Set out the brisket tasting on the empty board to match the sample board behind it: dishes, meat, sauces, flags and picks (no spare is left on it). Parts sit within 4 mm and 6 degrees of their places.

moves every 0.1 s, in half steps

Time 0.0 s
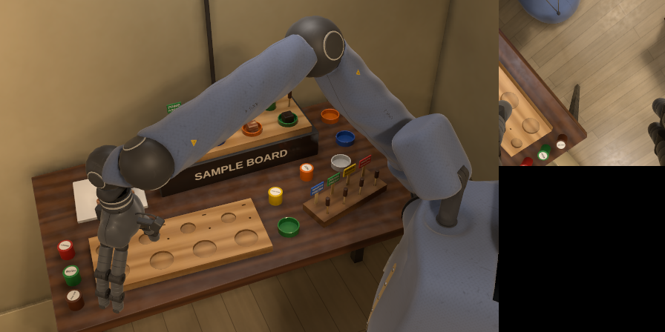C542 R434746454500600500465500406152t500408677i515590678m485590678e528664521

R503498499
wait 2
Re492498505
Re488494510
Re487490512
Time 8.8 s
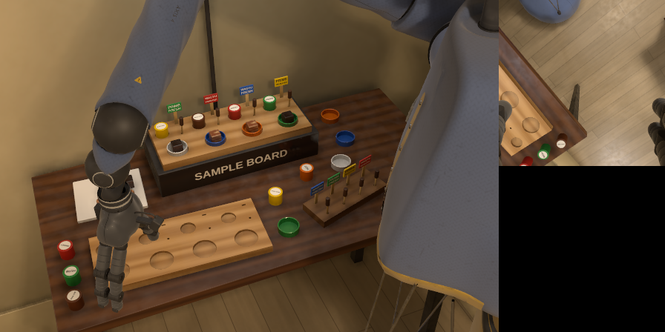C542 R434746454500600500465500406152t500408677i515590678m485590678e482607540

R507498511 B500505500
R508498514 B500506500
R508496512 B501507501
R508496512 B501507501
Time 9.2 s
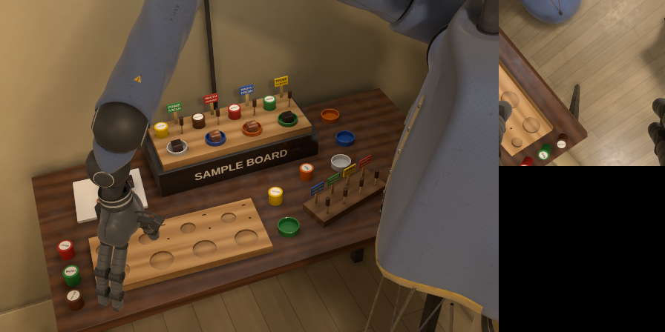C542 R434745454500600499465500406152t500408677i515590678m485590678e481607540

R508498514 B501507501
R510500514 B501508501
R509498516 B501509501
R508498518500502500500 B500509501
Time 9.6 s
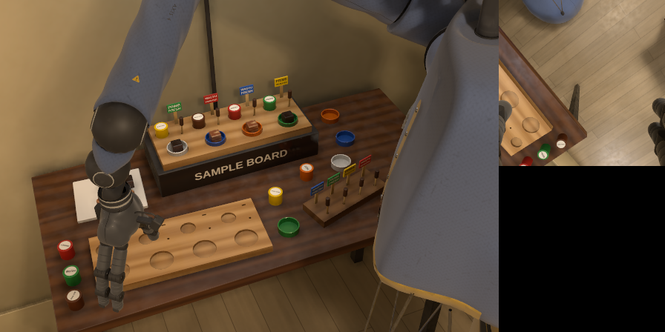C542 R434746454500600499465500406152t500408677i515590678m485590678e480606540

R510498519e503494514 B501510501
R514498520e503494514 B501511501
R512496519 B501511501
R512498519 B501511502
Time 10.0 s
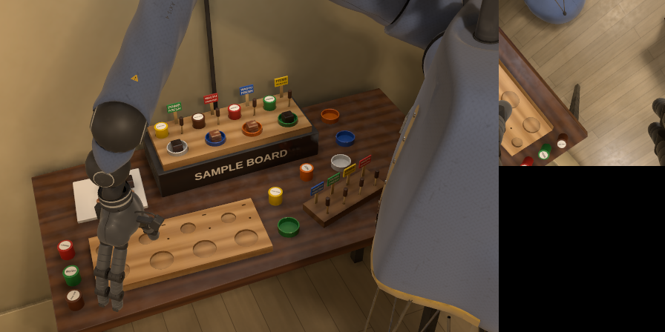C542 R434746454500600499465500406152t500408677i515590678m485590678e479605540

R513498522 B501512502
R512498524 B501513501
R512496526 B501513501
R514498525502502501500 B501513502
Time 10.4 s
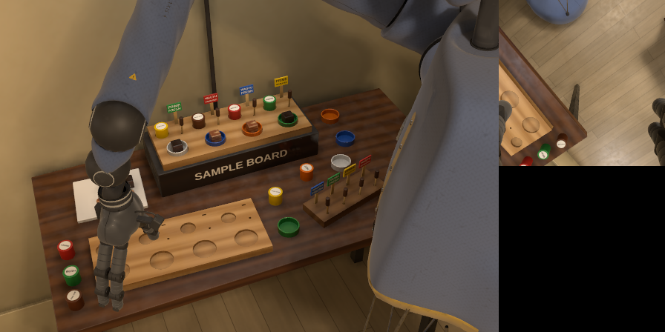C542 R434745454500600499465499406152t500408677i515590678m485590678e478604540

R514498525 B501514502
R515498527 B501514501
R514498526e509496527 B501514501
R515498529e509496527 B502515502
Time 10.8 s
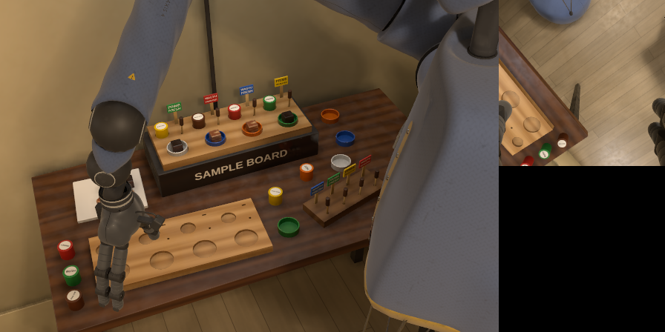C542 R434746454500600500465500406152t500408677i515590678m485590678e476603540

R515498529e508498529 B502515502
R515498529500502500500e508498529 B501516502
R517500530e508498529 B501516502
R517498530 B502516502
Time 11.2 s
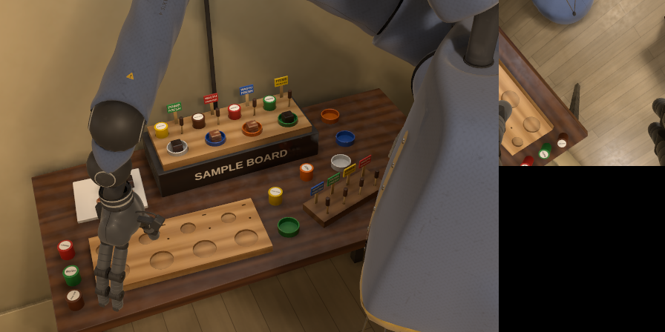C542 R434746454500600500465500406152t500408677i515590678m485590678e475602540

R517498530 B502516502
R516498532 B501517502
R515498533501502498500 B501517502
R518498532 B501517502
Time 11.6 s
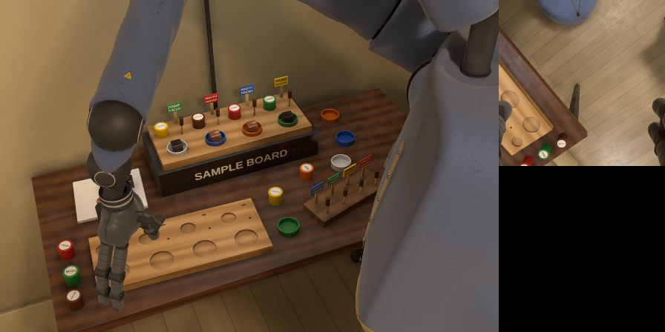C542 R434746455500600500465500406152t500408677i515590678m485590678e474601540

R518498532e514496531 B502517502
R516498532e515494529 B502517502
R517496534e516496532 B502518502
R517498534e515500533 B501518502
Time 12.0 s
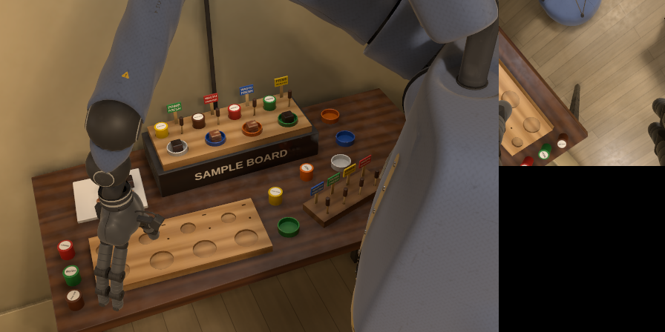C542 R434745455500600500465500406152t500408677i515590678m485590678e474600539

R518498532500502500500e515500533 B501518502
R518498532 B502518502
R517498534 B502518502
R516500536 B501518502
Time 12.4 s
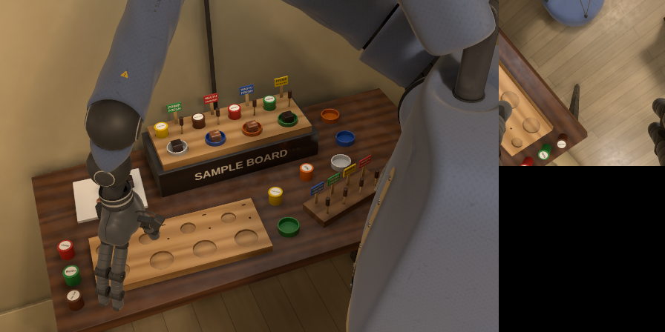C542 R434746455500600499465499406152t500408677i515590678m485590678e473599538

R517498534 B501517502
R520496533 B502517502
R518498532502502501500e517496528 B502518502
R515498533e518496526 B501518502
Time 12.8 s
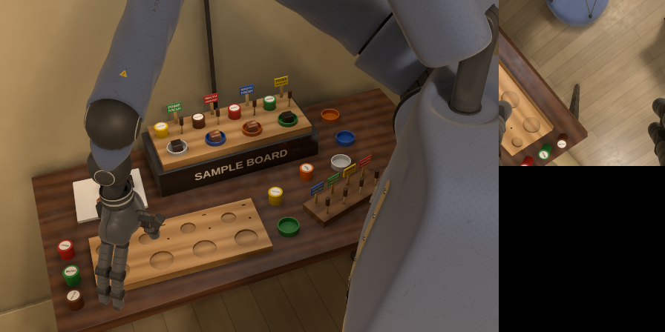C542 R435746455500600499465499406152t500408677i515590678m485590678e474599538

R516498532e518498530 B501518502
R517496530e518500532 B502517502
R518498532e520502533 B502517502
R517500534501502498500e520502533 B501516502
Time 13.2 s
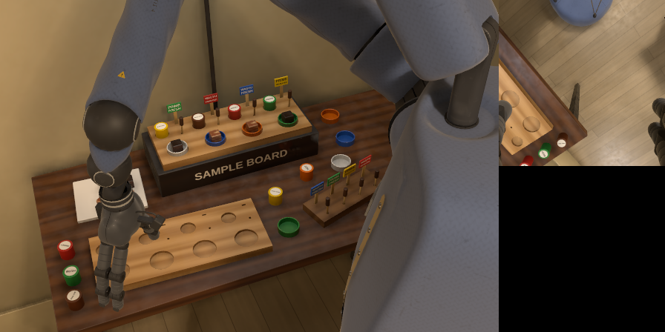C542 R435746454500600500465500406152t500408677i515590678m485590678e474598537

R515498533e520502533 B501517502
R517496530e518500530 B502517502
R517498528e519502529 B502516502
R515498527e521502529 B501515502
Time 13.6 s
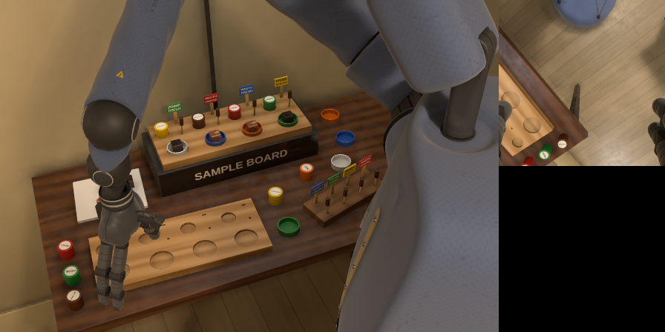C542 R435746455500600500465500406152t500408677i515590678m485590678e475597536

R516498532e522504532 B501516502
R515496529500502500500e521502529 B502515502
R515498527 B502515502
R514498526 B501515502
